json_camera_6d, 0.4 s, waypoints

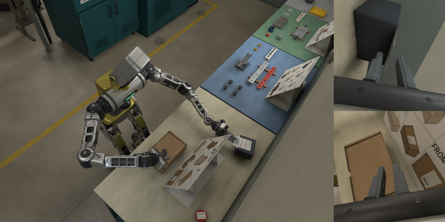R -2 264 1362, 52 6 85, 62 67 -42, 16. L 443 189 1572, 76 59 -28, 13 -55 -82, 26. Base. Camera 1444, 6 -57 -82
{"right": {"position": [-0.002, 0.264, 1.362], "rotation": [0.590, -0.744, -0.314, 0.615, 0.666, -0.422], "gripper": 0.016}, "left": {"position": [0.443, 0.189, 1.572], "rotation": [0.638, -0.588, 0.497, 0.129, -0.554, -0.822], "gripper": 0.026}, "base": [0.000, 0.000, 0.000]}

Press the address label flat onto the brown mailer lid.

{"right": {"position": [-0.011, 0.260, 1.372], "rotation": [0.591, -0.743, -0.314, 0.614, 0.667, -0.421], "gripper": 0.016}, "left": {"position": [0.443, 0.188, 1.571], "rotation": [0.638, -0.588, 0.497, 0.129, -0.554, -0.822], "gripper": 0.000}, "base": [0.000, 0.000, 0.000]}
